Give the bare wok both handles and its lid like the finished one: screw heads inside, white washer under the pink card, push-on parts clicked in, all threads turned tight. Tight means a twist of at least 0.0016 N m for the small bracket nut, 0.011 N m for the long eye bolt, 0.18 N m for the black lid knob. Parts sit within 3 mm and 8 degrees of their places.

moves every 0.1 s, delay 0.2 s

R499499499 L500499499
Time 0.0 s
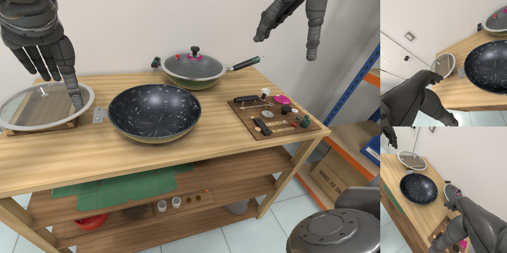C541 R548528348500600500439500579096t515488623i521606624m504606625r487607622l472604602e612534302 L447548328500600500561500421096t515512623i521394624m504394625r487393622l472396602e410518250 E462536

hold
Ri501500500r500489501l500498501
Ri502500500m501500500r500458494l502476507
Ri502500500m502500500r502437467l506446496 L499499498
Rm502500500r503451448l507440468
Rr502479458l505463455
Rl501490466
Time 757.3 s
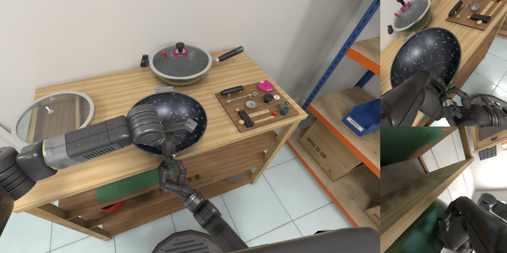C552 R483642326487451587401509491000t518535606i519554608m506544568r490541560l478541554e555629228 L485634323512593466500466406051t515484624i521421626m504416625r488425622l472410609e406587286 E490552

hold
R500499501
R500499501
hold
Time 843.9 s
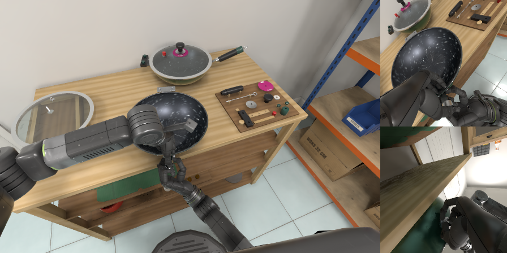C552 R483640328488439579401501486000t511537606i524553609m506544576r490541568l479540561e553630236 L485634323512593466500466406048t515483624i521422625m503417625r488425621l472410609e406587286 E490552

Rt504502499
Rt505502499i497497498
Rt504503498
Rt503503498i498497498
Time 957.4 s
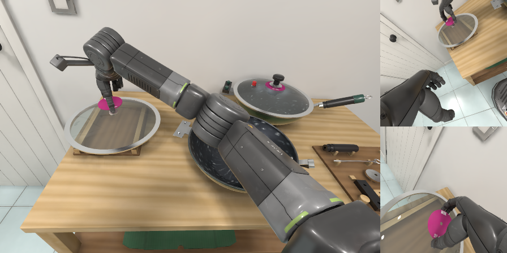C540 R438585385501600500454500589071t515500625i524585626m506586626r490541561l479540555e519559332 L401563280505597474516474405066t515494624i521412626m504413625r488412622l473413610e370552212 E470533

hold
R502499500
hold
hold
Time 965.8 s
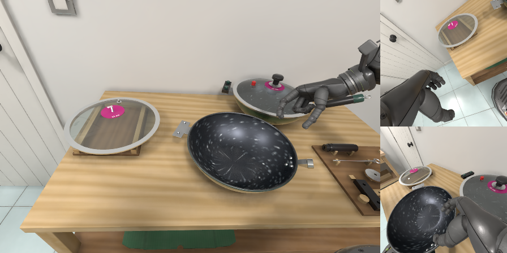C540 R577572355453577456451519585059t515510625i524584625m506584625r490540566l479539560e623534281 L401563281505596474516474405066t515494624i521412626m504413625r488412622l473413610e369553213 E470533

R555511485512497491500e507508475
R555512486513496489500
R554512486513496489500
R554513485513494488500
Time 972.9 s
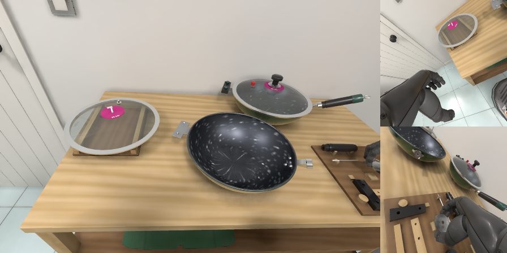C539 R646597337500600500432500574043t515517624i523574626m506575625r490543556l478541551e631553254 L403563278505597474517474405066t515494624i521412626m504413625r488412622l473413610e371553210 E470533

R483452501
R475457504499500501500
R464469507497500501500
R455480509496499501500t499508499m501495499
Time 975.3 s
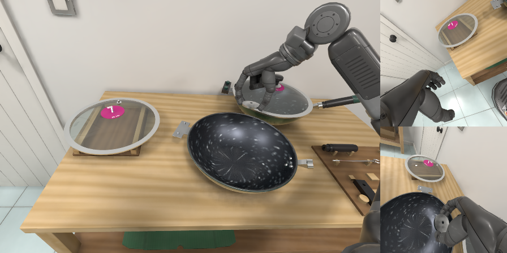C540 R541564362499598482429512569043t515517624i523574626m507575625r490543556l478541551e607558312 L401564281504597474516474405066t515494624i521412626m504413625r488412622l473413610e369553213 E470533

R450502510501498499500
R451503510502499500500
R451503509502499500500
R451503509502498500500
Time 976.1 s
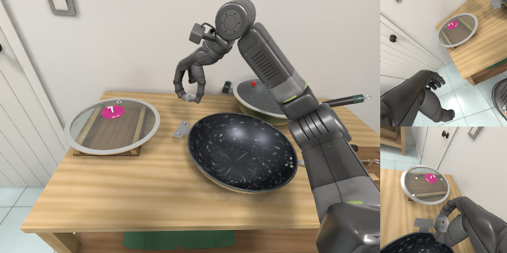C540 R500567371502599485426511566043t515517624i523574626m507575625r490543556l478541551e573563334 L401564281505596474516474405066t515494624i521412626m504413625r488412622l473413610e369553213 E470533

R452506509504498500500
R452507509504498501500
R452507509504498501500e463495502
R453507510504499501500
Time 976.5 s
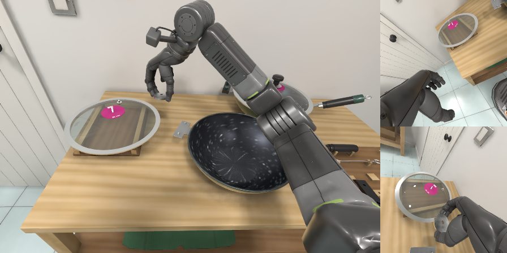C540 R479570375503599489425509565043t516517624i524573625m507574625r490543556l478541551e555562337 L401564281505596474516474405066t515494624i521412626m504413625r488412622l473413610e370553212 E470533

R453508510504499502500
R453508509504498502500
R457508509504498502500
R462509508504498502500
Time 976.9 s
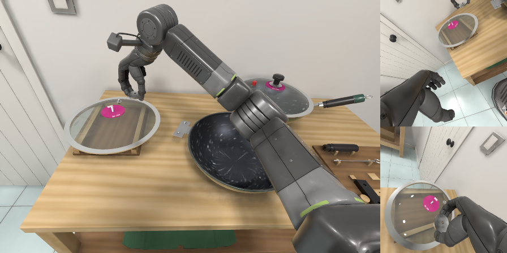C540 R458573380502600494423505564042t516517624i524573625m507574625r490543556l478541551e539560337 L401563280505597474516474405066t515494624i521412626m504413625r488412622l473413610e370552212 E470533

R470513506504499502500t499509499i499496499
R480515504
R491516502
R499514501
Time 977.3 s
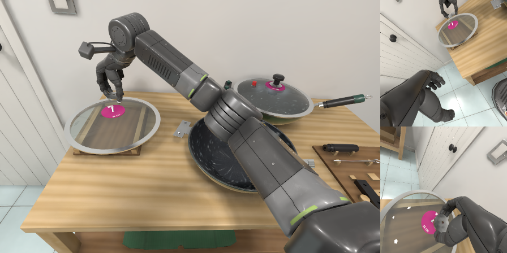C540 R442578383500600499421501562042t516517624i524573625m507574625r490543556l478541551e525558334 L401563280505597474516474405066t515494624i521412626m504413625r488412622l473413610e370552212 E470533

R502510500
R502505500
hold
R501500499
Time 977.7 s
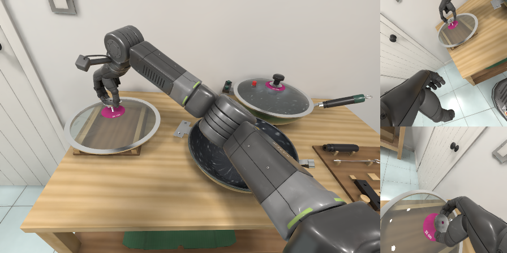C540 R439584384500600500421500562043t515517624i524573625m507574625r490543556l478541551e523561334 L401563280505597474516474405066t515494624i521412626m504413625r488412622l473413610e370552212 E470533

hold
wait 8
R503498499
R504498499
hold
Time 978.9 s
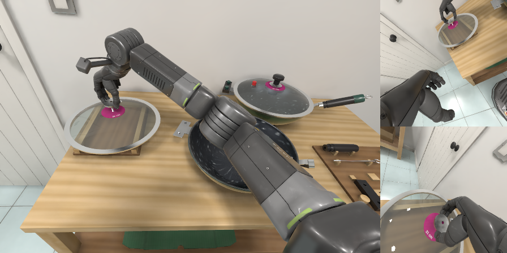C540 R439585384500600500421500562043t515517624i524573625m507574625r490543556l478541551e524562334 L401563280505597474516474405066t515494624i521412626m504413625r488412622l473413610e370552212 E470533

hold
hold
R501501500
R500502499
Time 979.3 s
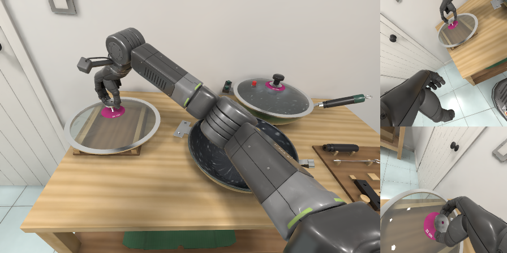C540 R440585384500600500421500562043t515517624i524573625m507574625r490543556l478541551e524562334 L401563280505597474516474405066t515494624i521412626m504413625r488412622l473413610e370552212 E470533

R500504499
R500505499t501509499m499495498
R500506499
R501506499
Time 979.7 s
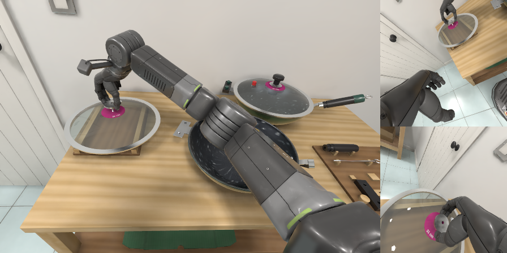C540 R439586384500600500421500562043t515517624i524573625m507574625r490543556l478541551e524563334 L401563280505597474516474405066t515494624i521412626m504413625r488412622l473413610e370552212 E470533

R501507499
R502507500
R501505500
R501502500
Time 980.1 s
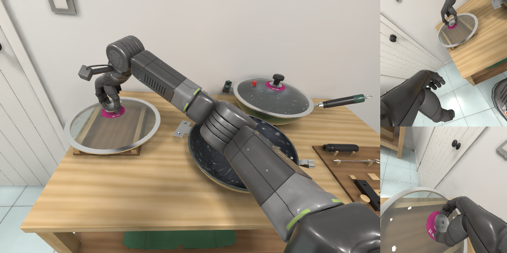C540 R439590384500600500421500562042t515516624i523573625m506574625r490543556l478541551e524565334 L401563280505597474516474405066t515494624i521412626m504413625r488412622l473413610e370552212 E470533

hold
hold
hold
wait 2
Rt500505500i500498500m500498500
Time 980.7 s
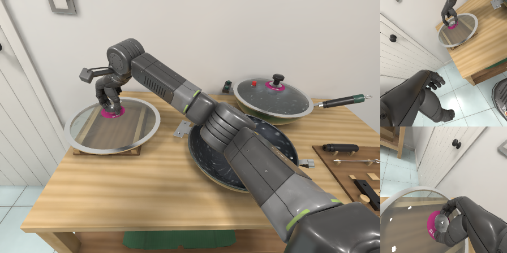C540 R439591384500600500421500562042t515516624i523573625m506574625r490543556l478541551e524565334 L401563280505597474516474405066t515494624i521412626m504413625r488412622l473413610e370552213 E470533

Rt500499500i500499500m500499500
Ri500501500m500501500
Rt500499500i500502500m500502500
Rt500499500i500503500m500503500
Rt500497500i500503500m500503500
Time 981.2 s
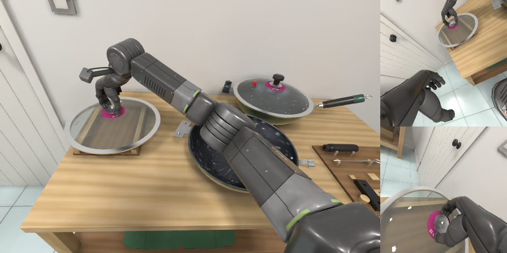C540 R439591384500600500421500562045t515514624i523574625m506575625r490543556l478541551e524565334 L401563280505597474516474405066t515494624i521412626m504413625r488412622l473413610e370552213 E470533

Rt500493500i500510500m500508500r500500503l500499502
Rt500492500i500511500m500508500r500499504l500498505
Rt500493500i500509500m500507500r500498507l500499504
R502500500t500497499i500502500m501505500
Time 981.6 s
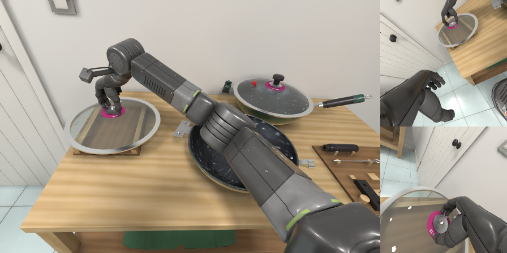C540 R439591384500600500421500562056t515510625i524581625m506581625r490542558l478541553e524565334 L401563280505597474516474405066t515494624i521412626m504413625r488412622l473413610e370552213 E470533

Rt500501500i500498501m500502501r500501503l500500502
Ri500498500m500499500r500500502
R501498499t500503500m500498500r500499503l501499503
Rt500509500i500497500m500497500r500499501
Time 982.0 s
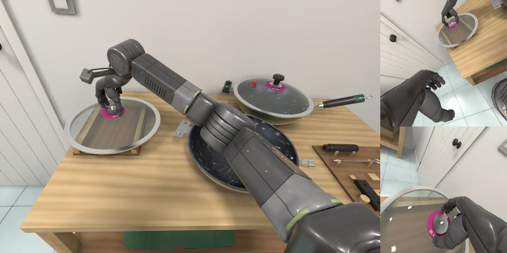C540 R439591384500600500421500562065t515507624i524586626m506586625r490541564l478540557e525566334 L401563280505597474516474405066t515494624i521412626m504413625r488412622l473413610e370552212 E470533

Rt500509500i500497500m500497500r500500499l501500500
Rt500509500i500496500m500496500r500500497l500501498
Rt500509500i500496500r500500497
Rm500495499r500500497l500500498
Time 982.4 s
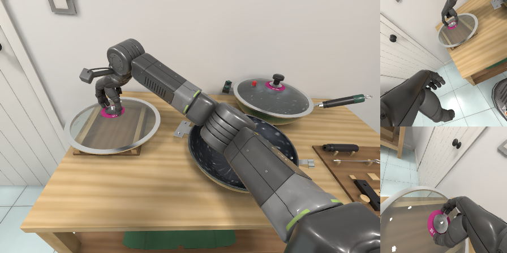C540 R439591384500600500421500562057t515512624i524583625m506585625r490541565l479539558e524566334 L401563280505597474516474405066t515494624i521412626m504413625r488412622l473413610e370552212 E470533

Rt500506500i500499500m500496500r500500497l501501498
R501495500t500503500i499500500m500498500r500500497l500501498
R501487499t500502500i500501500r499501498l500500498
R501479499t500501500r499501500l500499500
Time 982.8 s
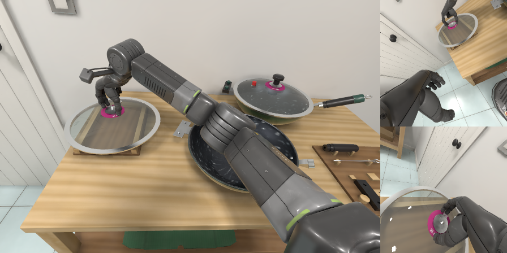C540 R439591384500600500421500562057t515512625i524582625m506585626r490540561l479540555e524566334 L401563280505597474516474405066t515494624i521412626m504413625r488412622l473413610e370552212 E470533

R502477499t500496500i501502500m500501500r500499507l500498505
R502482499i500502500
hold
hold
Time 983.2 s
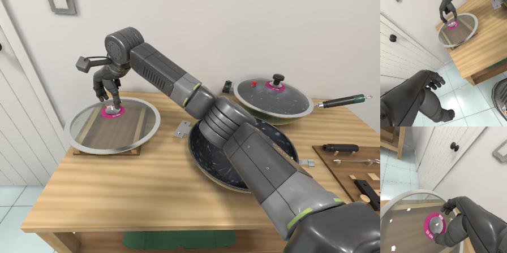C540 R439583384500600500421500562057t515511625i524583625m506584625r490540564l478539557e524562334 L401563280505597474516474405066t515494624i521412626m504413625r488412622l473413610e370552212 E470533

hold
R501486499t500503500i500496500m500496500
R503472499t500508500i500491500m500490500
R513459497497500502500t500511500i500488500m500488500
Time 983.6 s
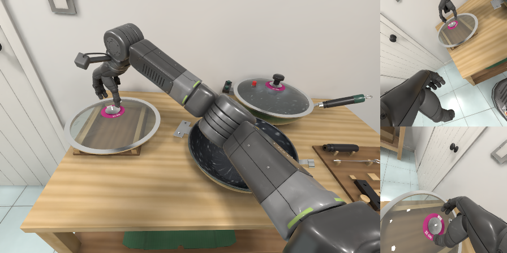C540 R439582384500600500421500562060t515509625i524584625m506584625r490540566l478539559e523561334 L401563280505597474516474405066t515494624i521412626m504413625r488412622l473413610e370552212 E470533

R526457494492499504500t500510500i500488500m500488500
R543468491487499506500t500510500m500495500
R556483488483499508500t500506500i500494500m500494500
R562494487480499509500t500505500
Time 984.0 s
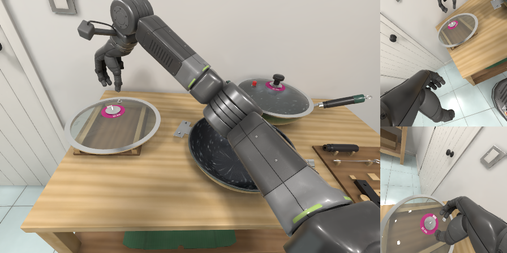C540 R448565381495599490421502561032t515522625i524569626m506569626r490540566l478539559e529554336 L401563280505597474516474405066t515494624i521412626m504413625r488412622l473413610e370552213 E470533

R562495486480500509500t500504499i500497499m500497499r500501499
R561496485482501508500t501514496i499493498m500494497r500501498l501501498e551518500
R563497484484502508500t500501500i500499500m500499500r500501500l501500500
R563498484485504509500t500498501i500502501m500501501r500500501
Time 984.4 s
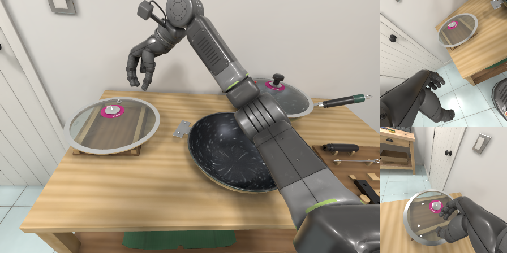C540 R470563375483593467420507560022t515528624i523565625m506565625r490540566l478539559e544561337 L401563280505597474516474405066t515494624i521412626m504413625r488412622l473413610e370552212 E470533

R562499484485505509500l500500501
R562499484486506508500
R562500483488506507500
R562501483490508506500
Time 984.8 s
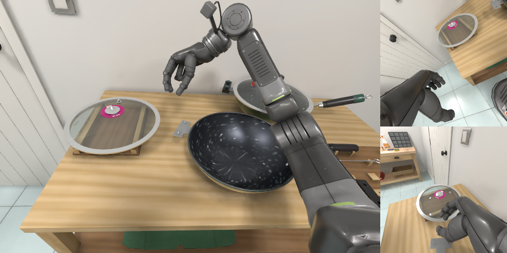C540 R495562368469581451423509563021t515529625i523565625m506565625r490540566l479539559e567569334 L401563280505597474516474405066t515494624i521412626m504413625r488412622l473413610e370552212 E470533

R562502482492509506500
R558502483493509505500
R555502484494509504500e555489460
R548501486496508502500e550482459
